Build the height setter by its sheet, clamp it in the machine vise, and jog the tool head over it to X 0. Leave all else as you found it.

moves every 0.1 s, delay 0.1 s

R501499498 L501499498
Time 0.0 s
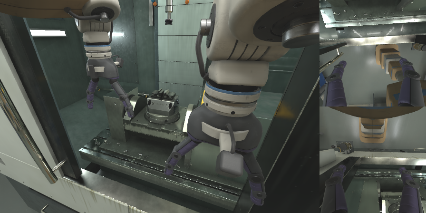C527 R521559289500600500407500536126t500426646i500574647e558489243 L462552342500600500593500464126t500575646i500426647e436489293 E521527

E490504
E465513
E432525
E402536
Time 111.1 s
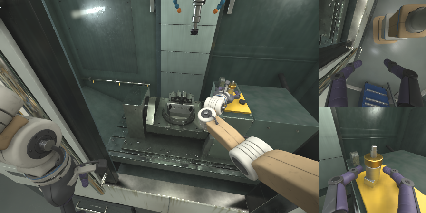C541 R592606402562518576577500437048t500468646i500532647e566595297 L452601278500600500527500404052t500535646i500466647e410498263 E485540

R499492476491493504500e528513485
R508494479487489506500
R514496484486487506500
R516496487486487506500
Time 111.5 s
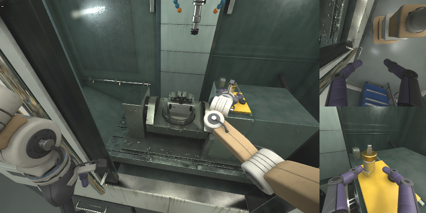C541 R593604395550534580585497448047t500468646i500532647e580600291 L452601279500600500527500404052t500535646i500466647e410497263 E485540

R517496487486487506500
R517495487486487507500
R517495486486487507500
R517496486486487507500
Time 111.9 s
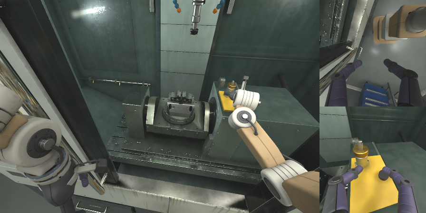C541 R600604390531554578594496465047t500468646i500532647e584603285 L452601279500600500527500404052t500535646i500466647e409498263 E485540

R517498486486487506500
R514499488487489505500
R510498491490492504500
R506498494494495503500
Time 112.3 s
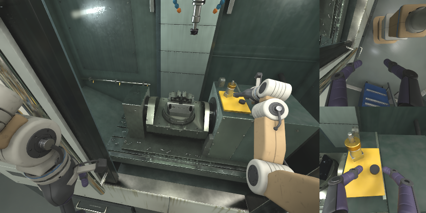C541 R605604386516568572598498479047t500468646i500532647e574600291 L452601279500600500527500404052t500535646i500466647e410498263 E485540

R503497496
hold
hold
hold
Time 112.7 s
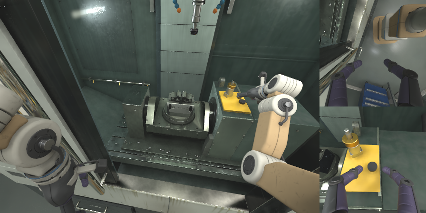C541 R606604385513570570598500483047t500468646i500532647e573599293 L452601279500600500527500404052t500535646i500466647e410497263 E485540

hold
R500505502i500498499
R500512506i500499500
R500515508t500501500
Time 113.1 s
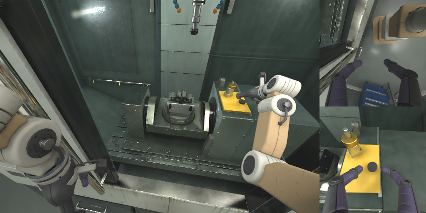C541 R606607387513571570598500482046t500468646i500531646e573599293 L452601279500600500527500404052t500535646i500466647e410497263 E485540

R501513508
R500511506
R500508504
R499504501
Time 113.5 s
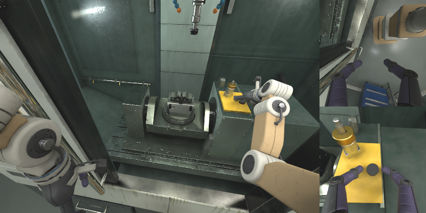C541 R607612390513571570598500482046t500468646i500531647e572599293 L452601279500600500527500404052t500535646i500466647e410497263 E485540

hold
hold
Rt500504501i500495500
hold
Rt500505500i500495500
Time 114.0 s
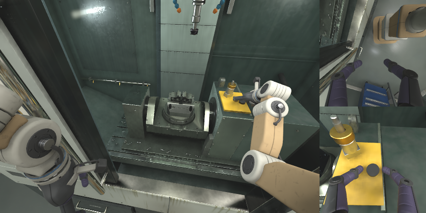C541 R607612390513570570598500483041t500470647i500528647e572599293 L452601279500600500527500404052t500535646i500466647e410497263 E485540

Rt500506500i500495500
Rt500507499i500495500
R501499498i500495500
Rt500506500i500500499
